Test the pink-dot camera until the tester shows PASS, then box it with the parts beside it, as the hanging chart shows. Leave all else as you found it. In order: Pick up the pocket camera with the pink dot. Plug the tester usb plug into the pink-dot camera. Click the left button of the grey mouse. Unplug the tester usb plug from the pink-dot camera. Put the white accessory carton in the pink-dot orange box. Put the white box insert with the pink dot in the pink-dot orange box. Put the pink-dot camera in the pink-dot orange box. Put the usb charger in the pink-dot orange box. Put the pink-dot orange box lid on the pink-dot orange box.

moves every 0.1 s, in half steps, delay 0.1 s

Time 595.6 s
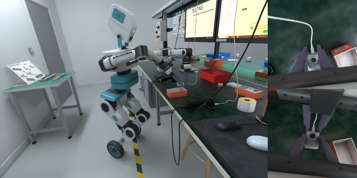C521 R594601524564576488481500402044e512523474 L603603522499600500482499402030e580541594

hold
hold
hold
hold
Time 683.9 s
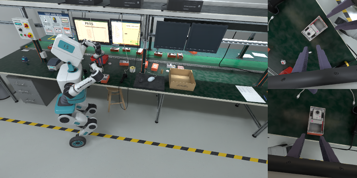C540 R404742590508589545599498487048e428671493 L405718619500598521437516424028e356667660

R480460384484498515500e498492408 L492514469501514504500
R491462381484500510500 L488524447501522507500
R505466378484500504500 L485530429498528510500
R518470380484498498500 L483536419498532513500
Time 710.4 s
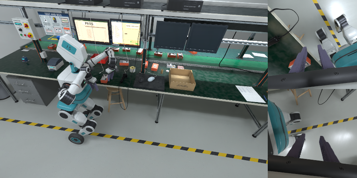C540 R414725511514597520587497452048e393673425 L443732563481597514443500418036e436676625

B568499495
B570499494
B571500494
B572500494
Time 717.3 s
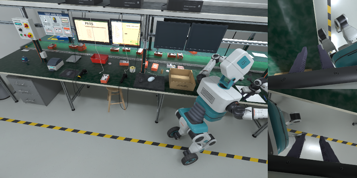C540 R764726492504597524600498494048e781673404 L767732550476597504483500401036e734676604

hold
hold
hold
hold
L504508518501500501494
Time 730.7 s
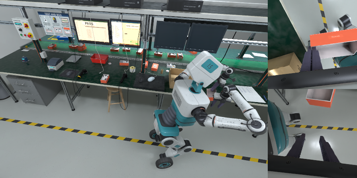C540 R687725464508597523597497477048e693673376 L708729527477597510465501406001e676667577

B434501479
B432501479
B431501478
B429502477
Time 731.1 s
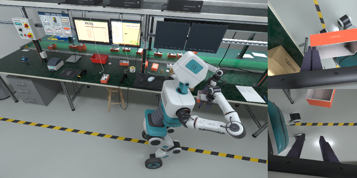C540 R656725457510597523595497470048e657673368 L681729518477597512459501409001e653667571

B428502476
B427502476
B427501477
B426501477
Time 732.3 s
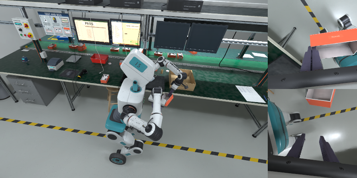C540 R553725449515597520587497450048e535673362 L591729503481597516440501420001e575667560

B428501477
B429501477
B431501478
B433502479
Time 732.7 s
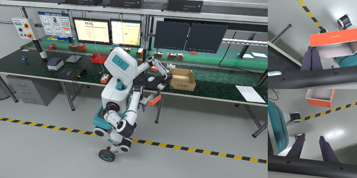C540 R520725450516597519583497444048e495673365 L561729502482597518434501425001e550667560

B434502479
B436501479
B438501480
B440501481
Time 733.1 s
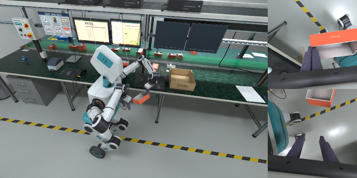C540 R489725455517597518579497439048e459673371 L535729504483597519430501429001e526667562

B442501481
B445501482
B448501483
R501500501 B450501484
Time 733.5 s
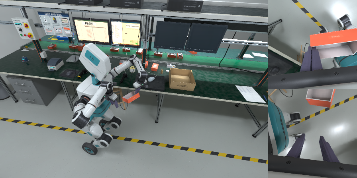C540 R463725460518597517575497434048e427673379 L511729506484597520426501433001e506667565

B453500485
B456500486
B459500487
B462501488
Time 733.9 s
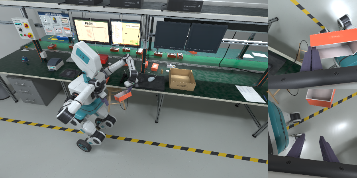C540 R442725465519597516572497431048e402673386 L492729509485597520423501437001e489667568

B466501489
B469500490
B472500491
B475500492
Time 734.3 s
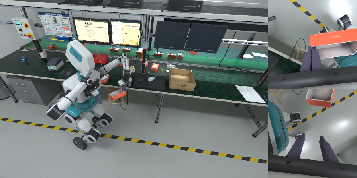C540 R428725469519597515570497429048e384673392 L479729512486597521421501439001e477667571

B479500493
B483500494
B487500496
B490500497
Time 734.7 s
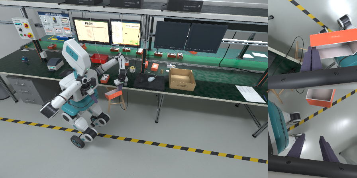C540 R419725472520597515568497427048e373673396 L471729513486597521419501441001e470667573

B494500498
hold
hold
hold
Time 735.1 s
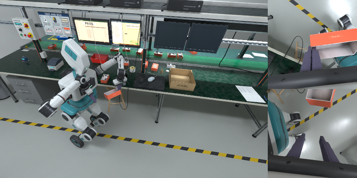C540 R417725473520597515568497427048e369673397 L469729514486597521419501441001e467667574

B499500503
B499500509
B500500517
B500500525
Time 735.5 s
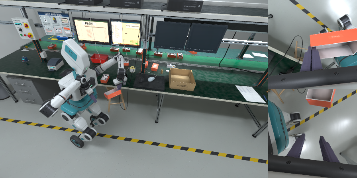C540 R417725474519597515570497428048e371673397 L469729516486597521420501440001e467667575

B499500532
B499500538
L500500503 B499500544
R501500501 B499500550
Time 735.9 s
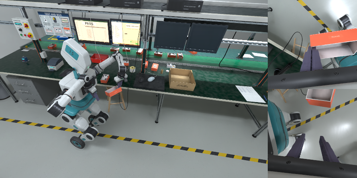C540 R422725480518597517577497436048e382673399 L469729527484597519427501432001e461667585

B499500556
B499500561
B499500566
B499500570
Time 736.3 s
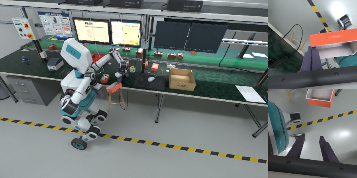C540 R428725491514597520587497450048e402673404 L465729546481597516440501420001e448667601

B499500574
B499500577
B499500579
B499500581
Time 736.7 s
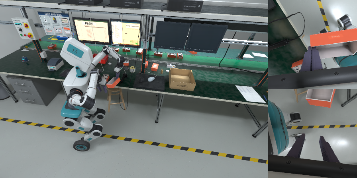C540 R433725506509597523596497472048e427673415 L457729568477597511460501408001e428667618

B498500582
B498500583
B499500582
B499499581
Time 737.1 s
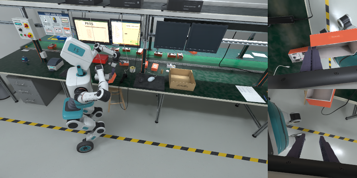C540 R433725524503597524600497497048e451673434 L441729590475597505485501401001e401667630

B499499580
B499500578
B499500574
B498500571
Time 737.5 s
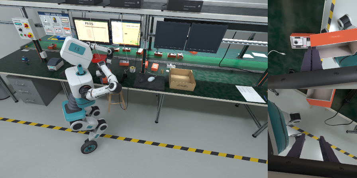C540 R430725541497597524598497521048e469673458 L422729607475597499509501400001e373667636

B499500567
B499500563
B499500557
B499500552
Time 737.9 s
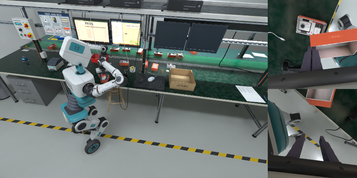C540 R424725554493597523591497540048e480672482 L403729617476597494529501404001e348667635

B499500546
B500500540
B500500533
B500500526
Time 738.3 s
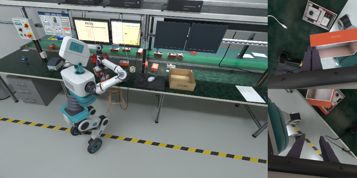C540 R419725562490597522585497552048e484672499 L389729621477597491542501409001e331667632

L501500499 B499500519
R501500499 B499500512
hold
hold
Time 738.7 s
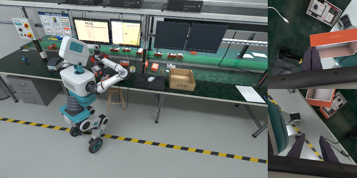C540 R417725564488597522582497557048e485673506 L384729622477597489546501411001e325667629

hold
hold
hold
R501494501497508506540 L514506497499502490500
R506486503494518511540 L530512494498502477500
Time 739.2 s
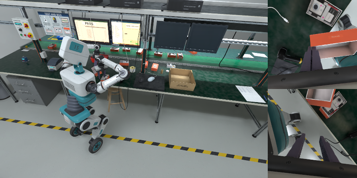C540 R417725564488597522582497557048e485673506 L384729622477597489546501411001e325667629

R508476506490532515540 L548520493495504463500
R513466507484542521540 L564522489494506450500
R525460512480546528540 L572514486493506443500
R541456514477546533540e510514479 L575502486491504439500e437538516
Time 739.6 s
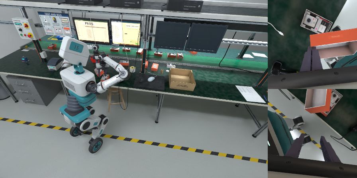C540 R419720565481597517592511536064e486673504 L394733620502599487542487410001e318672633

R562454515474544536524e515522475 L575492486491504436500e435544513
R577452517474540539500e515528481 L574482487490506435500e437552513
R584452522471538542500 L571476487490506435500
R587450530468536542500 L570470489491504436500
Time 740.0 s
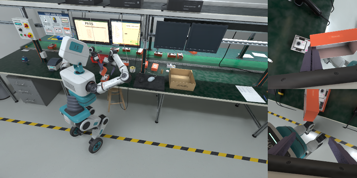C540 R432710569459591509591541500110e489678500 L411732617546587480527465410001e305682636

R577446548468536539500 L565470487493502435500
R562448565470536535500 L563470484493500435500
R533468557478526524500e486492552 L557470481494498433500
R508488540488516514500 L551472478496498435500
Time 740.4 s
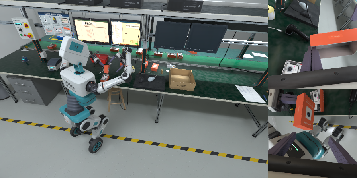C540 R449698579434575504569562464110e489681509 L425726614580554474505452412001e297695638

R495494535493512510500 L543474473496496438500e498538507
R494498537493512510500 L536476471494496439500e520516509
R485510528493508507500 L527478471495496446500e531514512
R474522514497504503500 L522484479498494458500e535526513
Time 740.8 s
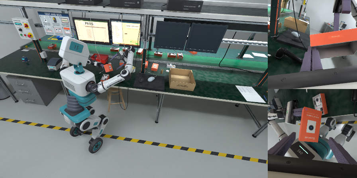C540 R450696587428569506558565452110e487680515 L435720608596511475483452414001e297703639

R469526505 L514490489499494470500e529526511
R472524502 L507494493500498483500
R473524501 L503498494499500493500
R473526501 L501500499
